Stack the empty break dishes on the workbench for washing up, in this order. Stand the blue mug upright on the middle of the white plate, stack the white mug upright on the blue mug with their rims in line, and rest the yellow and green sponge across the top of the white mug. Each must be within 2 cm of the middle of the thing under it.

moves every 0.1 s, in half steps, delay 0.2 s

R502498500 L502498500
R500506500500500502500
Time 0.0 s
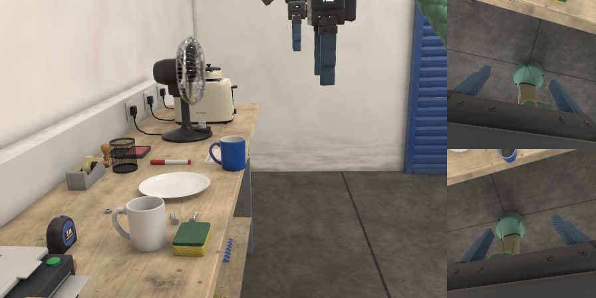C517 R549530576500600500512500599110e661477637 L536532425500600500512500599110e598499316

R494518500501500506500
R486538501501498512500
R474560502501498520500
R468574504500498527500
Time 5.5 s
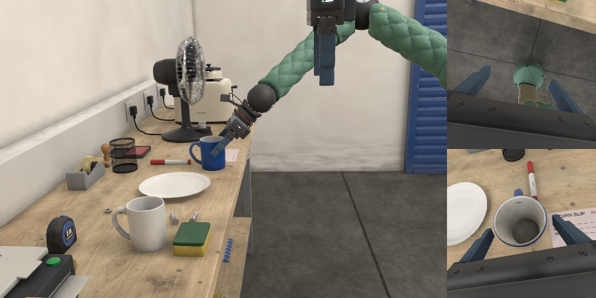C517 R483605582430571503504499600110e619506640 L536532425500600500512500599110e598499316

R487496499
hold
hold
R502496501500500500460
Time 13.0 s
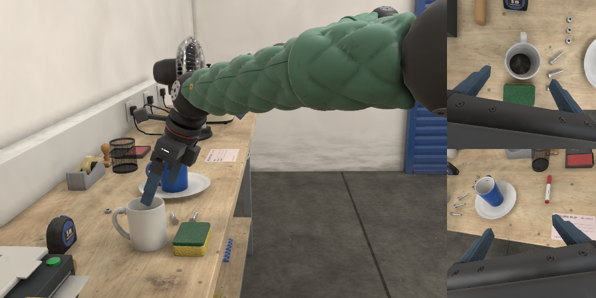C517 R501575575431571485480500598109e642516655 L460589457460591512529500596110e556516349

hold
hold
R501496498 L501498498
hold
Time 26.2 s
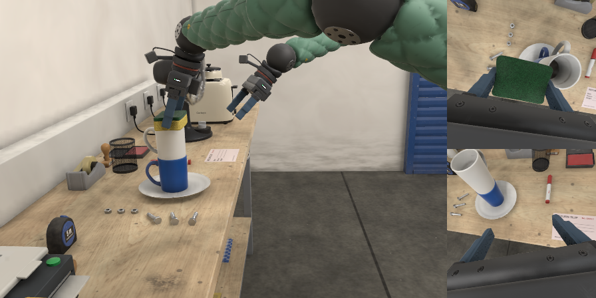C517 R501576575431571485480500598109e641515655 L461566516467594504512500599083e545501402

L491490546
L496492524
L499494506
hold
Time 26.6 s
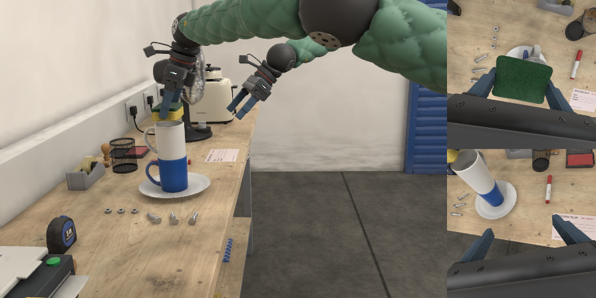C517 R501575575431571485480500598109e641515655 L458564530466594504513501599083e544503418

L501496498
hold
L501498506
L502500516
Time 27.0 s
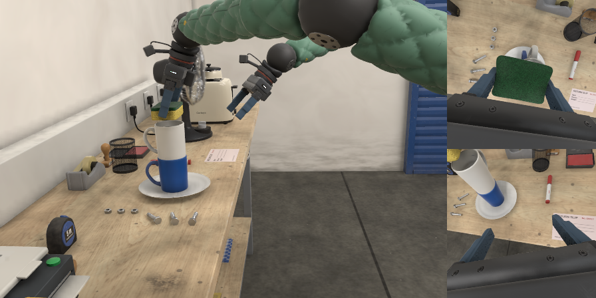C517 R501575575431571485480500598109e641515655 L458564531466594504513500599083e544503419

L499506523
L500516525
L500522518
L502522508
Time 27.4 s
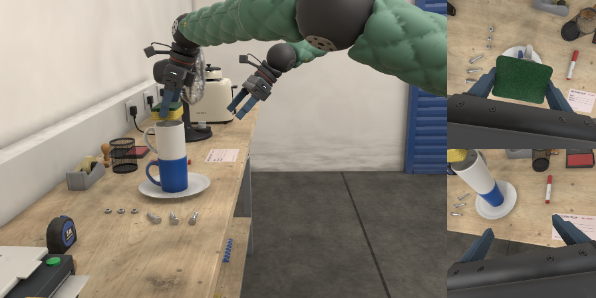C517 R501575575431571485480500598109e641515655 L457565535466594504513501599083e543505423

L502514500500500500527e494520524
hold
L503496497
hold
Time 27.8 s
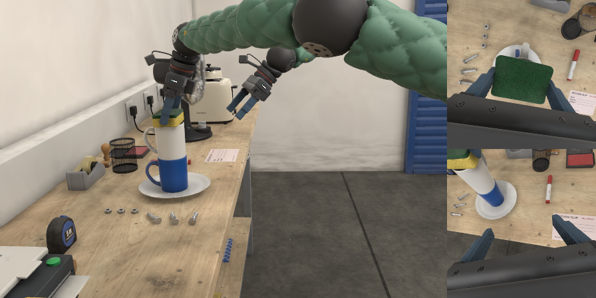C517 R501575575431571485480500598109e641515655 L457570537466594504513501599098e542507425

L501498498
hold
hold
hold
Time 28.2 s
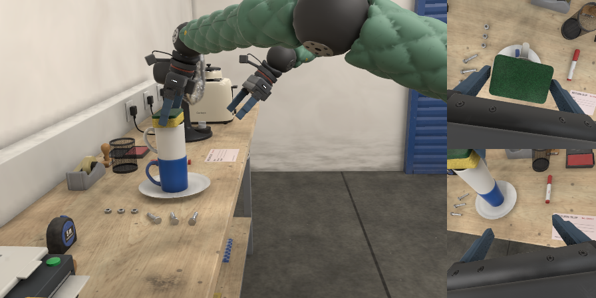C517 R501575575431571485480500598109e641515655 L457570537466594504513501599110e543507426

L507486496
L516472496
L527456493
L539448492
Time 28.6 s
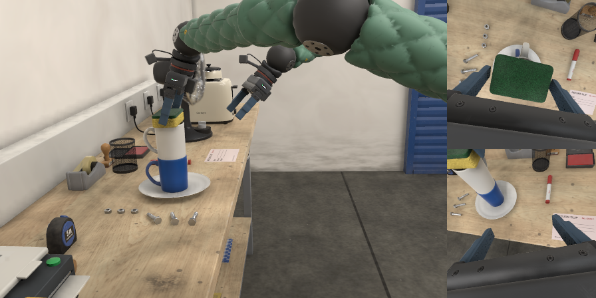C517 R501575575431571485480500598109e641515655 L458568537466594504513501599110e543506425

L559446489e514472490
L577450487e517466484
L589464486e517468477
L593480485e513476476
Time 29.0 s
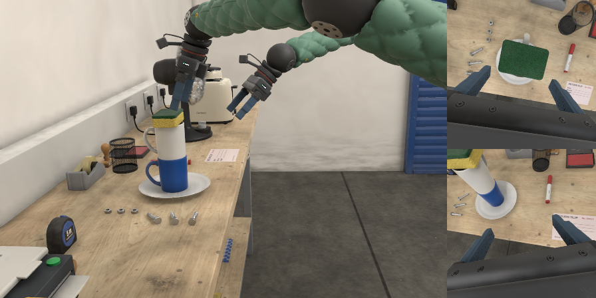C517 R501575575431571485480500598109e641515655 L467558535466594504513501599110e546500421

L585486485e512480481
L571490489e509488487
L553492491e505494495
L535494493
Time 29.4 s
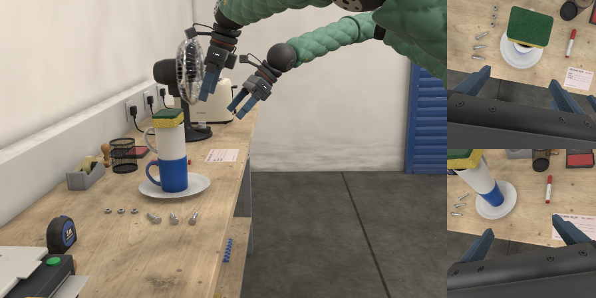C517 R501575575431571485480500598109e641515655 L486554533465594504513501599110e551491413

L517494496
hold
hold
L503498497
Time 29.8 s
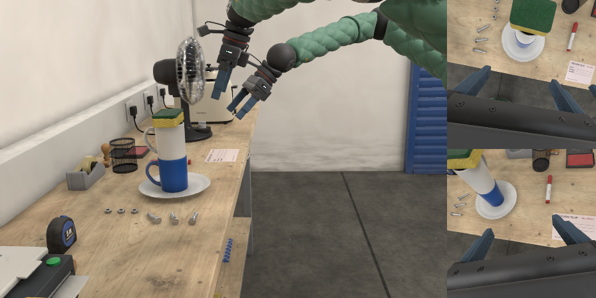C517 R501575575431571485480500598109e641515655 L492553532466594504513501599110e553488410

hold
hold
hold
L501496498
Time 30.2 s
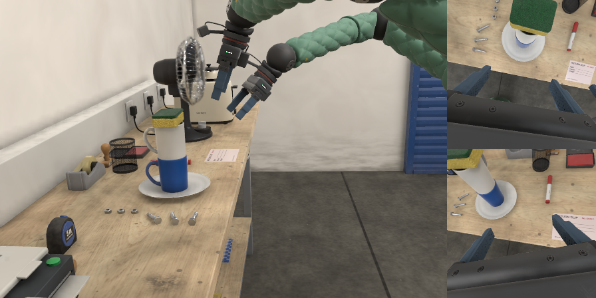C517 R501575575431571485480500598109e641515655 L492554532466594504513501599110e553488410

hold
hold
hold
hold
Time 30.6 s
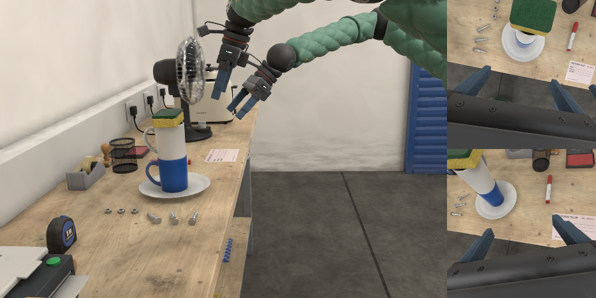C517 R501575575431571485480500598109e641515655 L492553532466594504513501599110e553488410

hold
hold
hold
hold
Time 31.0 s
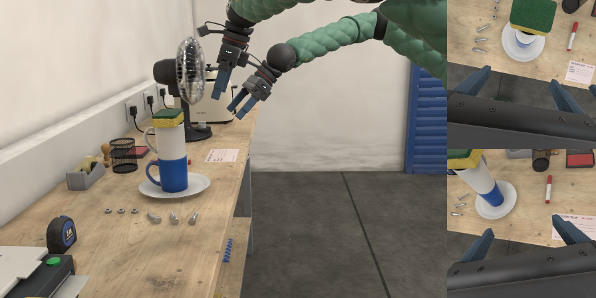C517 R501575575431571485480500598109e641515655 L492553532466594504513501599110e553488410

done
